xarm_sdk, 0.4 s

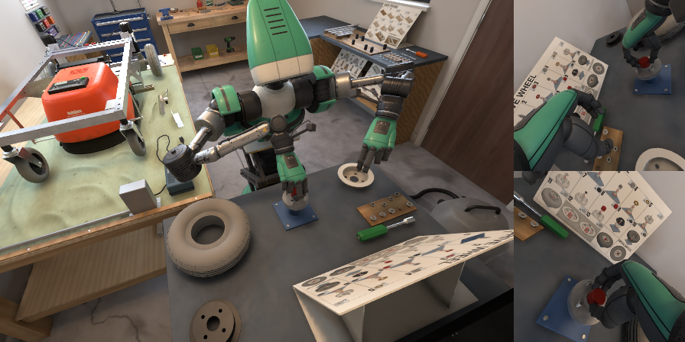R 487 -98 107, 3 -2 -100, 100 -1 3, 20, tips 14 28 123, 25 63 125, 6 64 124, -10 43 56, -22 42 50. L 524 114 185, 1 -1 -100, -65 76 -1, 44, tips 16 -17 124, 23 -76 125, 6 -76 125, -10 -40 66, -22 -39 59. Base. Camera 939 -349 690, -70 20 -69, 34 94 -7
right.set_servo_cartesian([487.1, -97.9, 107.2, 178.3, 0.9, 89.1])
right.set_gripper_position(180)
right.move_thumb(14.3, 28.1, 123.4)
right.move_index(24.9, 63.2, 124.8)
right.move_middle(5.5, 63.8, 124.0)
right.move_ring(-10.0, 43.2, 55.8)
right.move_little(-22.0, 41.9, 50.4)
left.set_servo_cartesian([523.7, 113.7, 185.2, -179.3, 0.2, -139.7])
left.set_gripper_position(391)
left.move_thumb(15.7, -16.9, 124.5)
left.move_index(23.4, -76.1, 125.1)
left.move_middle(6.2, -76.0, 124.7)
left.move_ring(-9.7, -39.8, 66.0)
left.move_little(-21.5, -38.7, 59.4)
base.move(0.0, 0.0, 0.0)

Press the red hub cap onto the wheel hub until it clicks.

right.set_servo_cartesian([487.1, -99.1, 109.6, 179.5, 1.3, 89.2])
right.set_gripper_position(50)
right.move_thumb(18.9, 60.3, 110.2)
right.move_index(21.6, 47.6, 119.7)
right.move_middle(6.1, 49.0, 117.8)
right.move_ring(-10.1, 43.5, 55.7)
right.move_little(-21.6, 41.9, 50.4)
left.set_servo_cartesian([526.0, 113.2, 184.8, -179.4, 0.1, -139.7])
left.set_gripper_position(393)
left.move_thumb(15.4, -16.4, 124.9)
left.move_index(23.7, -75.9, 125.4)
left.move_middle(6.2, -76.3, 124.6)
left.move_ring(-9.7, -40.0, 65.6)
left.move_little(-21.3, -38.7, 59.4)
base.move(-0.1, 0.0, 0.0)
